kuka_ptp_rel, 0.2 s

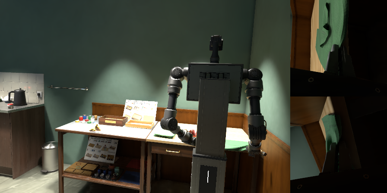R joints -29 2 10 84 0 16 96, 345 -363 811, 94 -15 -31, -31 5 -95, 4. L joints -20 8 -39 82 4 9 -95, 312 1 812, 75 -57 -34, -27 21 -94, 4. Torso joints 936. Base. Camera -1485 81 1423, 96 26 -12, 27 -96 3

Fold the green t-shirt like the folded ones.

R: PTP_REL {A1 -1.13, A2 0.00, A3 0.02, A4 3.93, A5 -0.06, A6 -4.76, A7 -0.14}
R: GRIP(1.0)
L: PTP_REL {A1 -0.65, A2 0.61, A3 0.27, A4 3.86, A5 -0.49, A6 -4.58, A7 0.98}
L: GRIP(0.6)
